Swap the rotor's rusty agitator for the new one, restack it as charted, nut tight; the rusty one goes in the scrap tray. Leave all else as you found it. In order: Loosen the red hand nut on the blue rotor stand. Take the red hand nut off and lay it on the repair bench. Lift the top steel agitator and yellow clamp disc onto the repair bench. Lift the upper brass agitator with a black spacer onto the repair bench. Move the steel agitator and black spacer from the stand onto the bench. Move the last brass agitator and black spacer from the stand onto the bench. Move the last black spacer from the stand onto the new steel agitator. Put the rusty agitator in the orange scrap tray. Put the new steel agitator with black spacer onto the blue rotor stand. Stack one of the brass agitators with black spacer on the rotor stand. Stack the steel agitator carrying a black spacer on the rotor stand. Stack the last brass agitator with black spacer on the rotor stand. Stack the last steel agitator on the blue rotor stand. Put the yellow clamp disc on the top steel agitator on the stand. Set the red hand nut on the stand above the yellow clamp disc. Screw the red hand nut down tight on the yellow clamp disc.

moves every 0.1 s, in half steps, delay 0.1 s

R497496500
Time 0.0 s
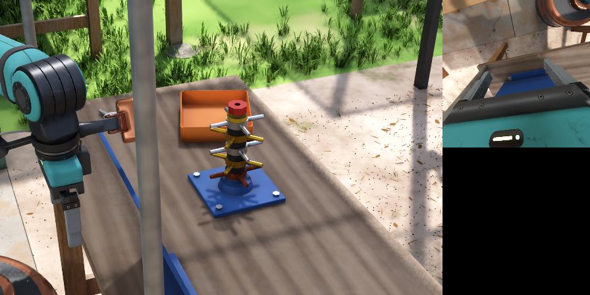C531 R440673487500600500461500592110

R497480503500508500500
R497454503500520500495
R498420504500538500500
R502390509500552500500
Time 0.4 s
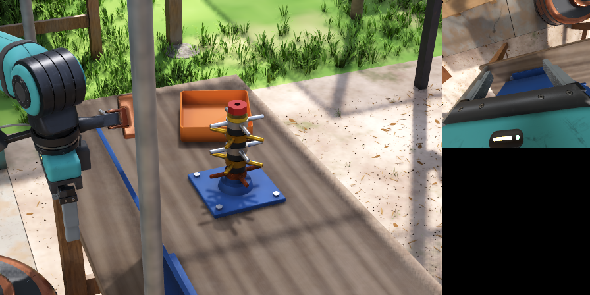C531 R440667487500600500469500595105

R509372519500562500500
R517366533499568499495
R527374554499570499500
R539390575500570500497
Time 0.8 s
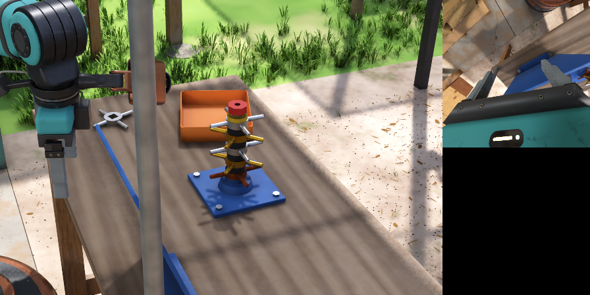C531 R443647491500600500505500600100

R553416596500570500500
R562446612500570500497
R567474620500570500500
R568496625501568499497
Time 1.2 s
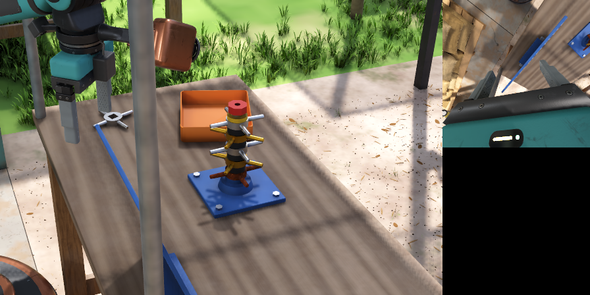C531 R452637507500600500543501590094

R571514625501568499500
R570526623501570499500
R570530623500570500500
R568534622499570499495
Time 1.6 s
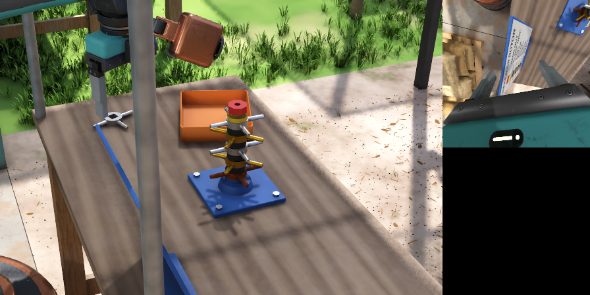C531 R464640526499600500574500568091

R570534623499570499500
R568534622500570497497
R570534623501570499500
R568534622501570499497
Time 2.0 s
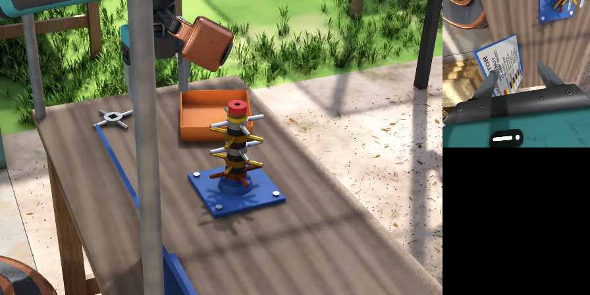C531 R476646545500600499594500535083

R570534623501570499500
R568534622501570499497
R568534622501570499500
R570536620500570500497
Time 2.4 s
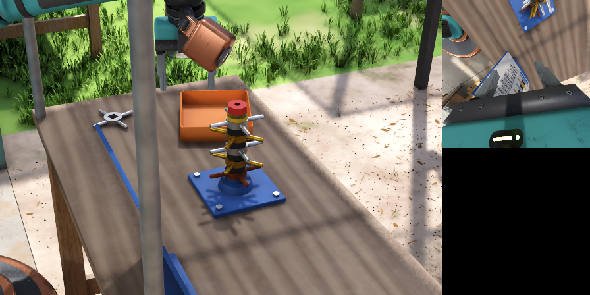C531 R488652565500600500600500496077

R570540620500570500500
R568544622500570500500
R566548619501570499500
R564556615501570499496
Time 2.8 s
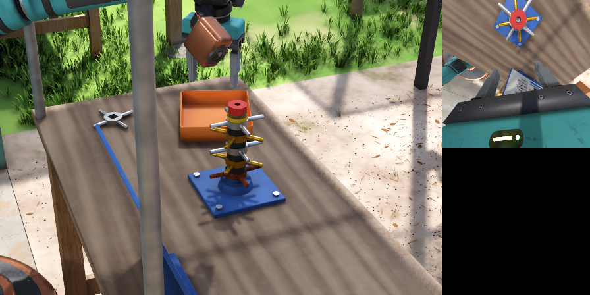C531 R500659584500600499591500458074

R554560597503564500500
R541562574501554499500
R524550546501538499500
R512530525501522499488
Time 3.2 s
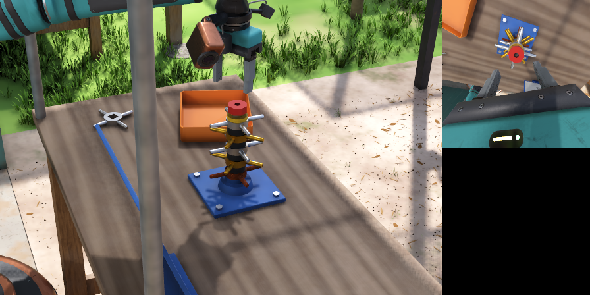C531 R508669597500600499573499432070

hold
hold
hold
hold
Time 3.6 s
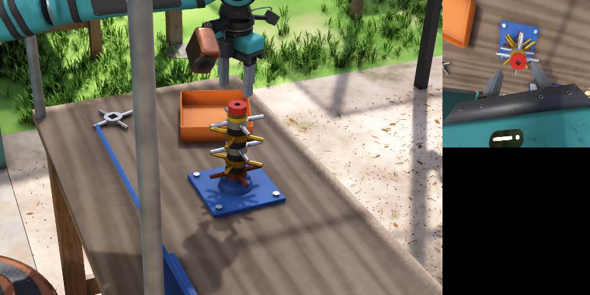C531 R509671598500600500570500429058

hold
hold
R494496503
R493494501
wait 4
R501516499500500500496
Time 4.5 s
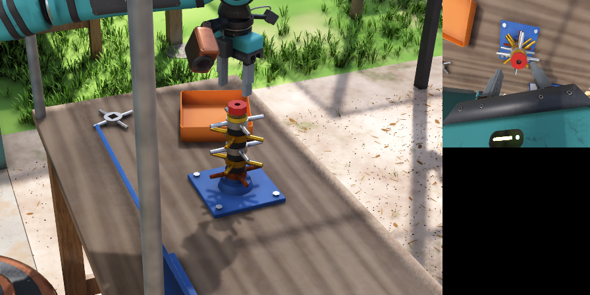C531 R508670598500600500570500429058

R503536494500500500494
R503556494
R502564496
R500550497
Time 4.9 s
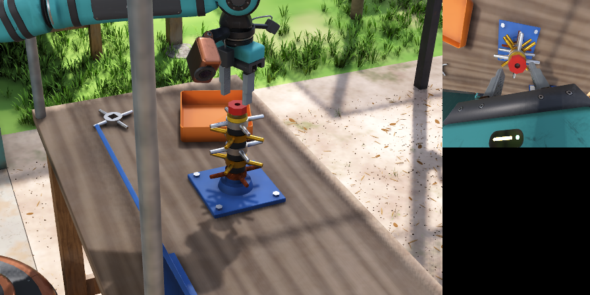C531 R509678597500600500570500429052

R499534499
hold
hold
hold
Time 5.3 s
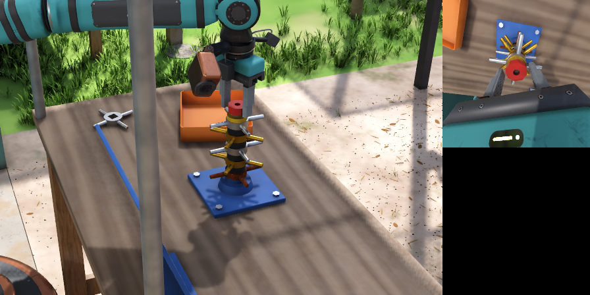C531 R509682597500600500570500429052

R499498501500502500474
hold
hold
hold
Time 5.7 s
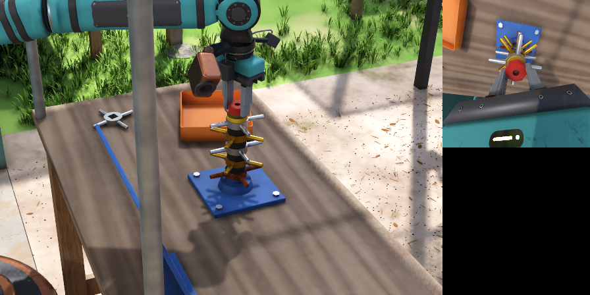C531 R510683597500600500570500429038

R497498503500500500500
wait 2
R497498503500484500500
R497498503500468500500
R497498503500444500500
R497498503500424500500
R497498503500396500500
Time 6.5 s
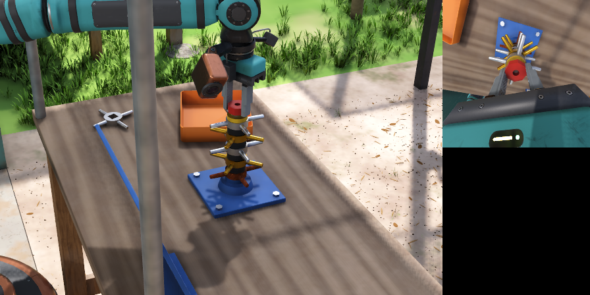C531 R510683596500600500581500442038

R496498504500372500500
R496498504500358500500
R494498503500352500500
R493498504500350500500
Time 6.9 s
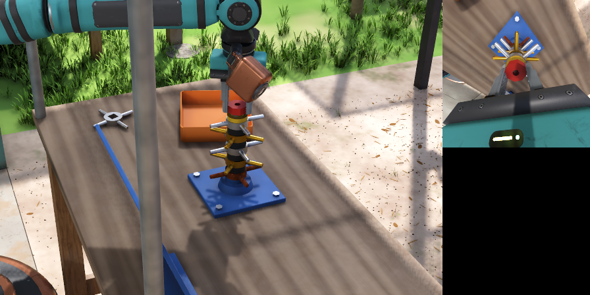C531 R510682596500600500600500506038

R493498504500348500500
R493498504500348500500
R491498502500348500500
R491498502500348500500
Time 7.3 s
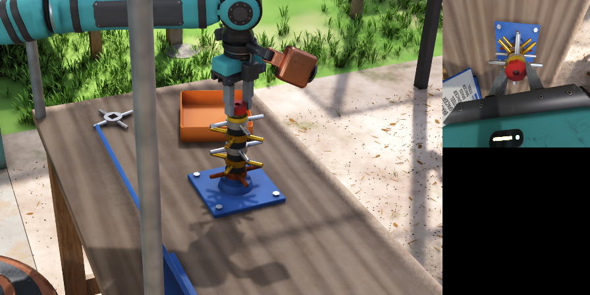C531 R510682597500600500562500578038

R490498501500348500500
R490498501500348500500
R490498501500348500500
R490498501499348501500
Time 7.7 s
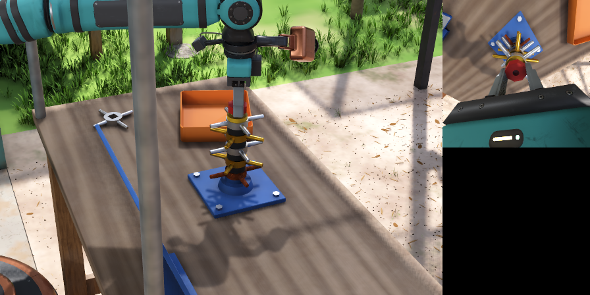C531 R511682597500600500484500599038

R489498500499348501500
R490498498499350501500
R490498498499350501500
R492498497499350501500
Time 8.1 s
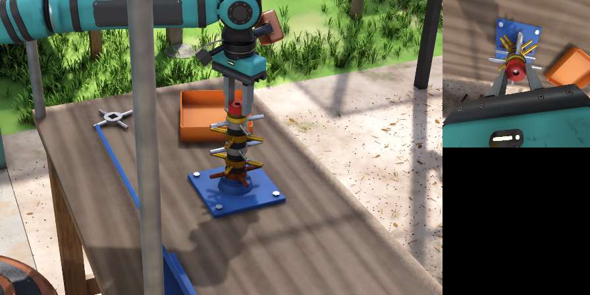C531 R510682597500600500416500554038

R492498497499348501500
R492498497499348501500
R493498495499348501500
R494498497497348500500
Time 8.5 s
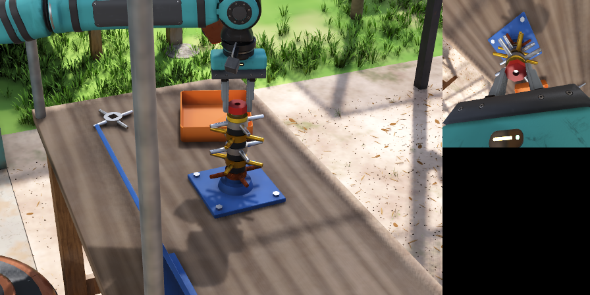C531 R510682597500600500407500464038

R494498497499354499500
R496498496499380499500
R497498497499414499511
R497498497499450499500
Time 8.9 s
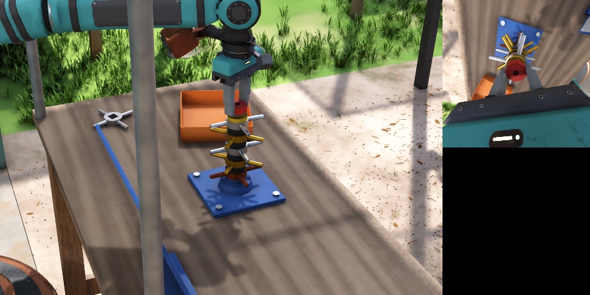C531 R510682597500600500448500415038

hold
hold
hold
hold
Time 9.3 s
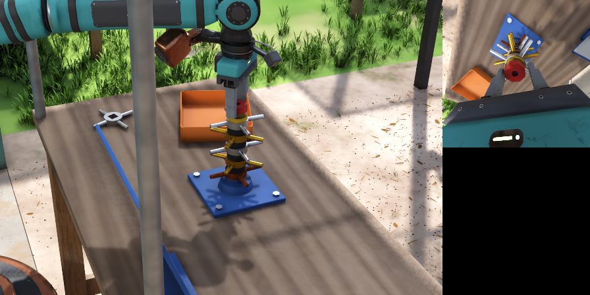C531 R510682597500600500461500408049

R496496501500500500500
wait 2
R499498501500546500500
R499498501500592500500
R499498501500630500500
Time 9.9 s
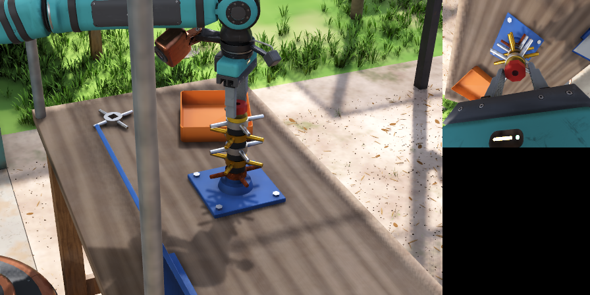C531 R510682597500600500451500413049

R497498500500644500500
R497498500500648500500
R497498500500650500500
R499496501501650499500
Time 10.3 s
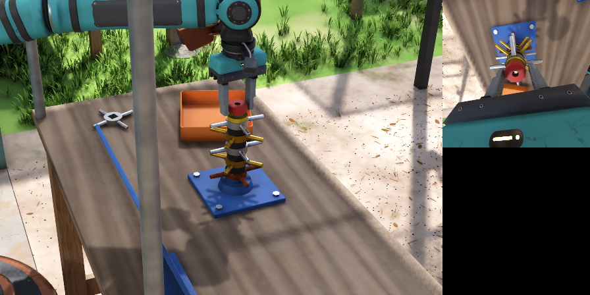C531 R510682597500600500404499472049

R497496503500650497500
R497496503500650497500
R496498501499650499500
R497498500500650500500
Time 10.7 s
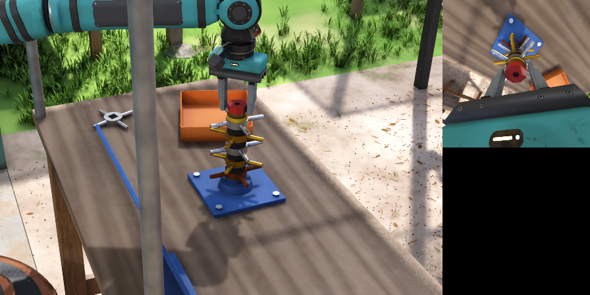C531 R510682597500600500415500553049

R497498500501650499500
R499496501500650497500
R497496503499650499500
R497496503499650499500
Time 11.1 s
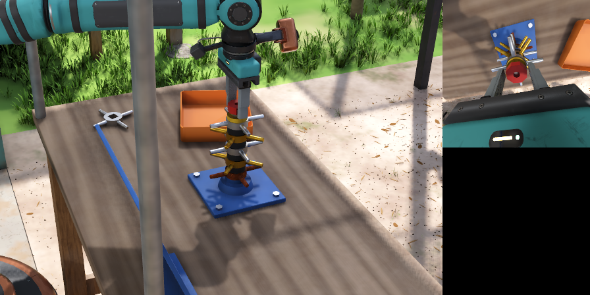C531 R510682597500600500482500598049

R499498501499650499500
R497498500499650499500
R497498500500650500500
R497498503500650500500
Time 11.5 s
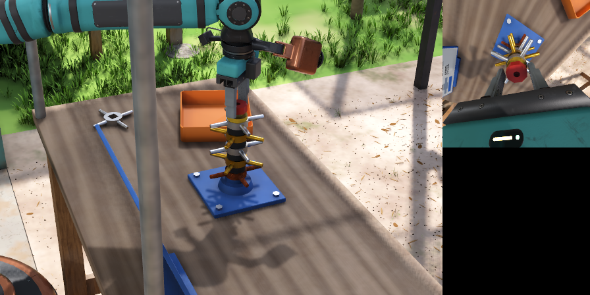C531 R510682597500600500561500579049

R497498503500650500500
R497498503499650501500
R497496500499650501500
R499498501499650501500
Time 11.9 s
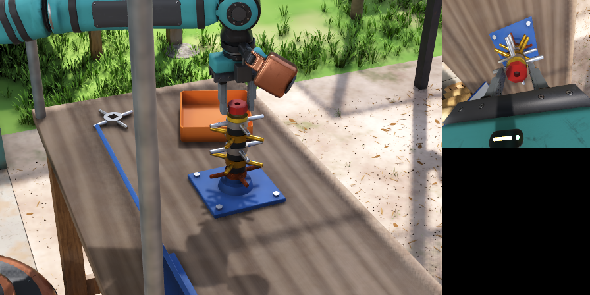C531 R510683597500600500600500508049

R499498501500650500500
R499498501500650500500
R497496500500646500500
R497496500500620500500
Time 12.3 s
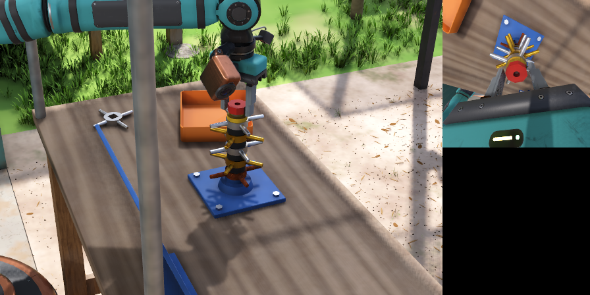C531 R510683597500600500573500431049

R497498500500590500500
R497498503501560501500
R497498503501540501500
hold
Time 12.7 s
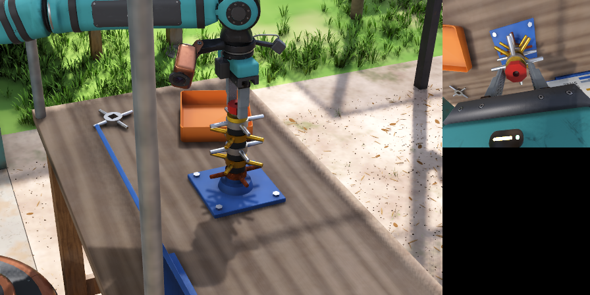C531 R510683597500600500528500404049

R497496500500510500500
hold
R497496500500502500477
R497498503500500500500
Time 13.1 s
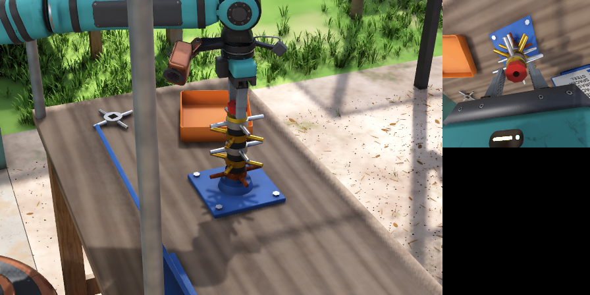C531 R510683597500600500523500403043

R497498503
hold
hold
hold
R497498500500454500500
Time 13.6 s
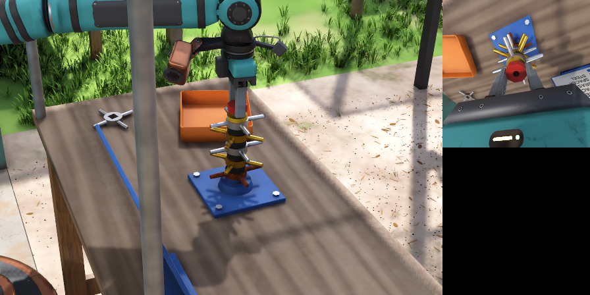C531 R510683597500600500523500403038

R497498500500408500500
R497498500500370500500
R497498503500356500500
R497498503500352500500
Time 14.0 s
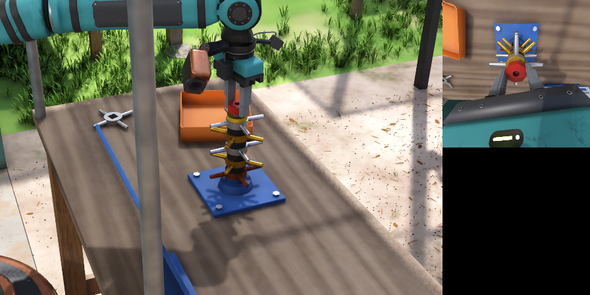C531 R510683597500600500573500432038

R497498503500350500500
R497498503500350500500
R497498503500350500500
R496498501500350500500
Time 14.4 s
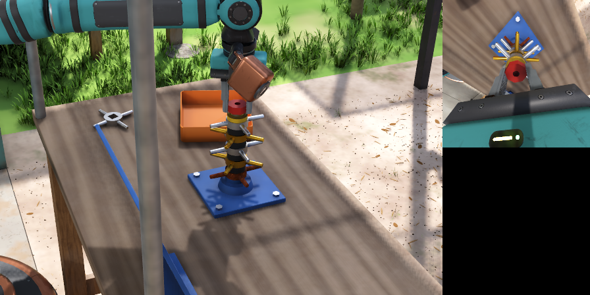C531 R510682597500600500598500519038

R496498501500350500500
R494498503500350500500
R494498503500350500500
R494498503500350500500
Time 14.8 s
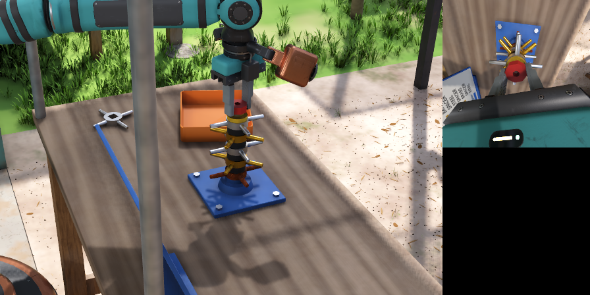C531 R510682597500600500561500580038

R494498503500350500500
R494498503501350501500
R494498503501348501500
R493498501501348501500
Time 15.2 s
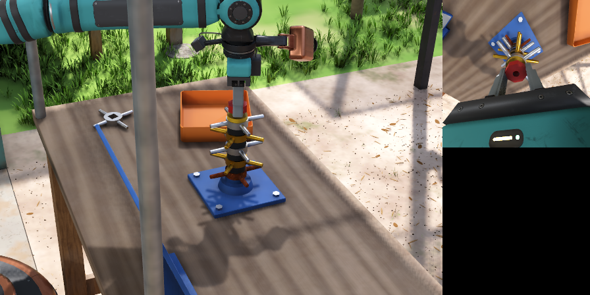C531 R510682597500600500482500598038

R494498500501350501500
R494498500501350501500
R494498500500350500500
R494498500500350500500
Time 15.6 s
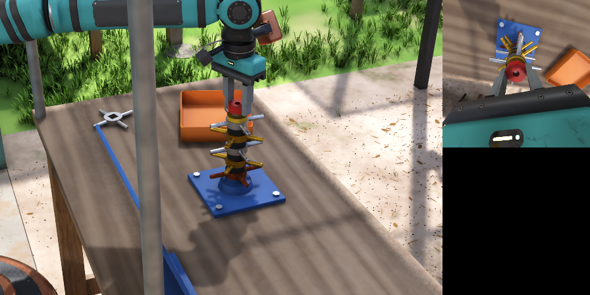C531 R510682597500600500415500552038

R494498500499350501500
R494498500499350501500
R494498500499350501500
R496498498499350501500
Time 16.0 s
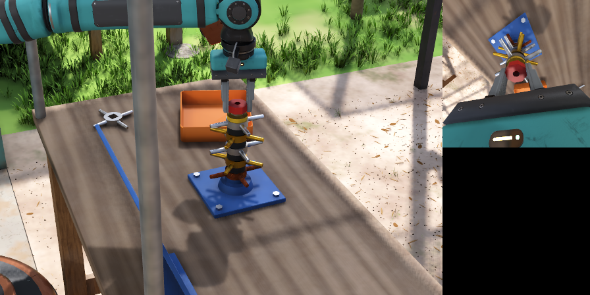C531 R510682597500600500404500471038

R497498500499354501500
R497498500499380501500
R497498500499410501500
R497498500500440500500
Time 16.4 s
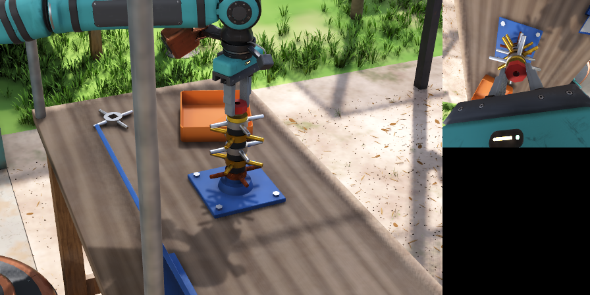C531 R510682597500600500445500416038

R497498500500460500511
R497498500500476500500
hold
hold
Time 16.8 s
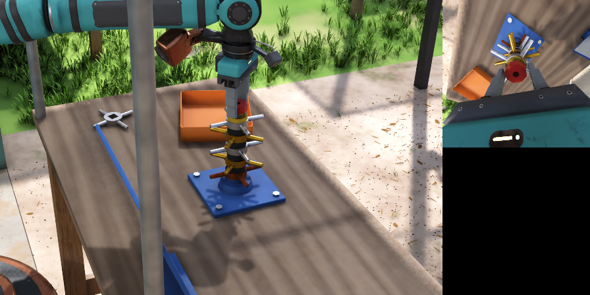C531 R510682597500600501462500408049

hold
hold
R496498501499548499500
R496498501499594499500
R496496501500630500500
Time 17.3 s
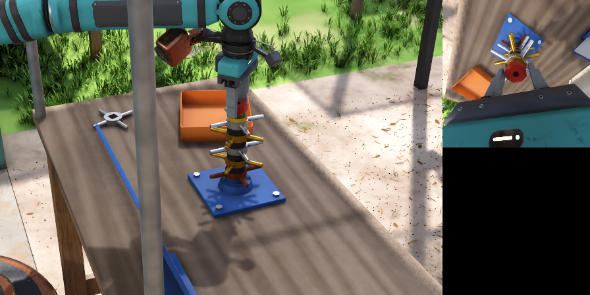C531 R510682597500600500444500417049

R499496501500644500500
R499498501500648500500
R499498501500650500500
R497496500500650500500
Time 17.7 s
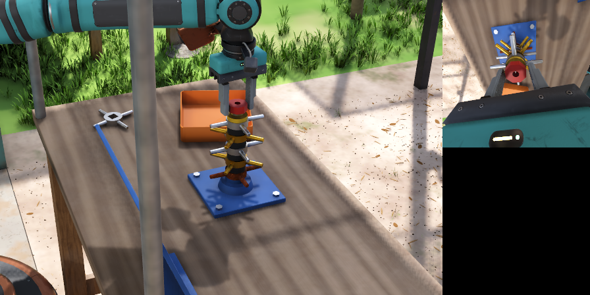C531 R510682597500600500404500472049

R497496500501650499500
R497496500501650499500
R496498501500650497500
R496498501499650499500
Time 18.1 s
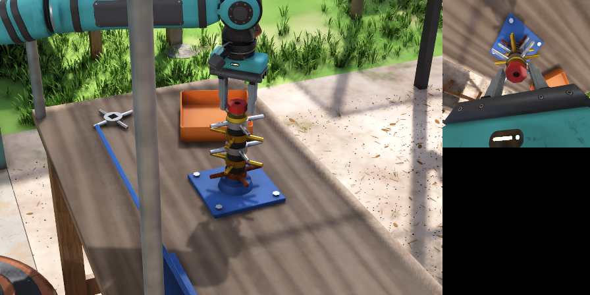C531 R510682597499600500415499553049

R497498503499650499500
R499496501499650499500
R499496501499650499500
R497496500499650499500
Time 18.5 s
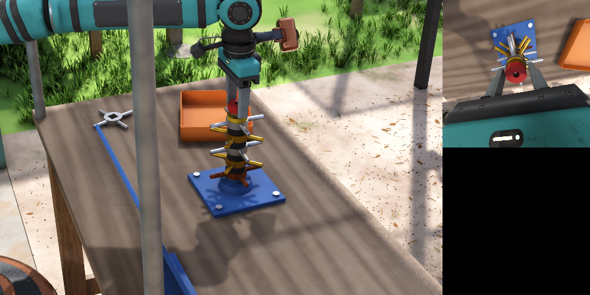C531 R510682597500600500482500598049

R496498501500650500500
R496498501500650500500
R497498503500650500500
R499496501499650499500
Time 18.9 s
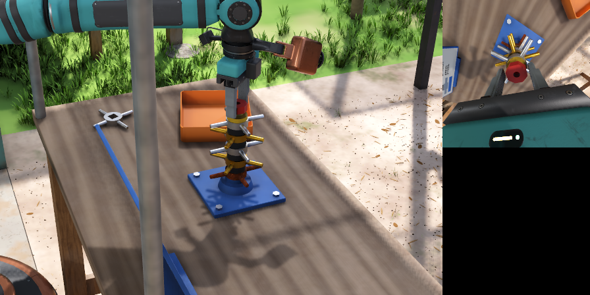C531 R510682597500600501561500579049

R499496501497650500500
R497496500497650500500
R497498500499650501500
R496498501500650500500
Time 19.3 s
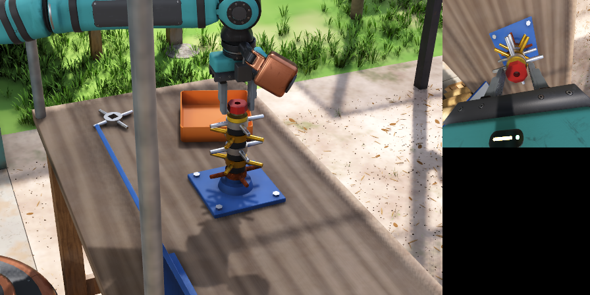C531 R510682597500600500600500508049

R497498503500650500500
R497496503500650500500
R499496501500644500500
R497496500500610500500
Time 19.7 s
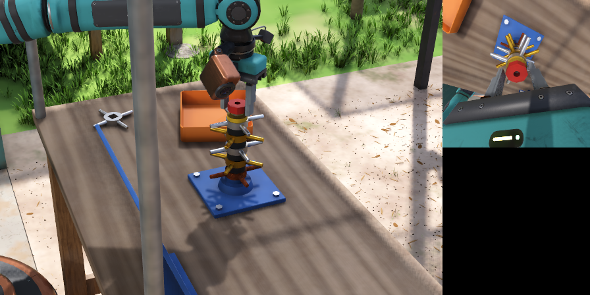C531 R510682597500600500573500431049

R497498500500572500500
hold
hold
hold
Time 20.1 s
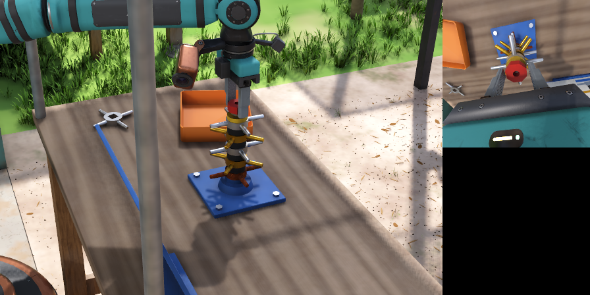C531 R510682597501600500539500408049

R499496501500502500477
hold
R499496501500500500500
hold
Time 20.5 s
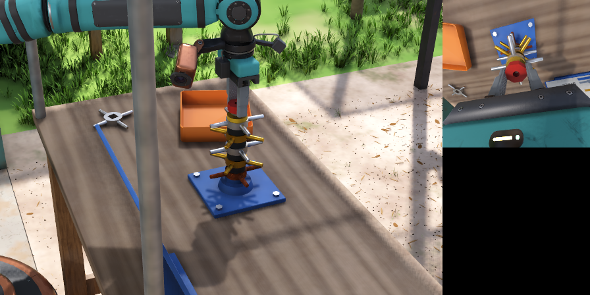C531 R510682597500600500538500408038

hold
hold
R496496501500454500500
R496496501500406500500
R496496501500370500500
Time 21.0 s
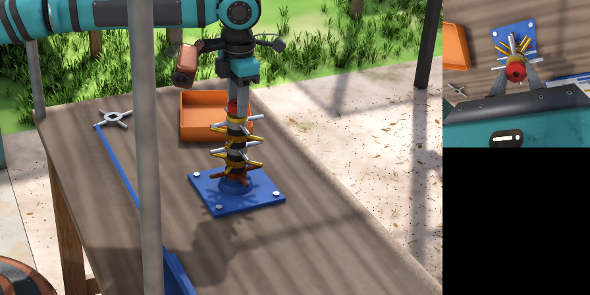C531 R510682597500600500548500413038

R496496501500356500500
R496496501500352500500
R496496501500350500500
R496496501500350500500
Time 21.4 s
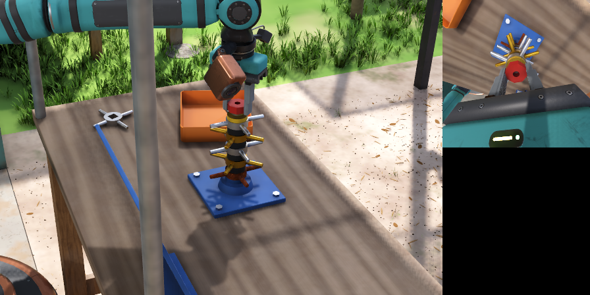C531 R510682597500600500596500473038

R496496501500350500500
R496496501500350500500
R496496501500350500500
R496496501500350500500
